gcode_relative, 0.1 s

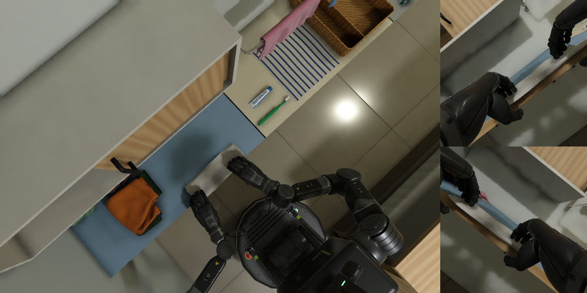R 497 -45 2, 62 15 -77, 74 18 64, 42, tips 15 18 124, 21 75 126, 4 76 126, -13 76 122, -28 78 109. L 497 124 1, 63 -13 -77, -75 16 -64, 42, tips 15 -18 124, 21 -75 125, 4 -76 126, -13 -75 122, -27 -78 109. Base. Camera 501 34 1179, 9 -8 -99, -67 -74 0

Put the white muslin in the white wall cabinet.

T1 G91 G1 X1.0 Y0.3 Z-1.6 A0.0 B0.0 C0.0 S36.3
T2 G91 G1 X0.6 Y-0.2 Z-1.1 A0.0 B0.0 C0.0 S36.8
